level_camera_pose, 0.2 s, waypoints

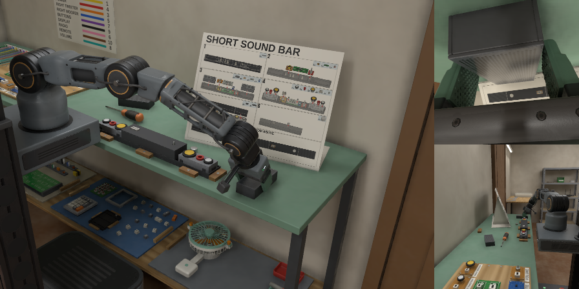R 129 664 1066, 28 87 40, -82 0 58, 70. Base. Camera 695, 2 46 89, 100 -4 0
R532666516528587540418500558070 B500500500

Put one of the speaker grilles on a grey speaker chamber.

R532666516529587541418500558030
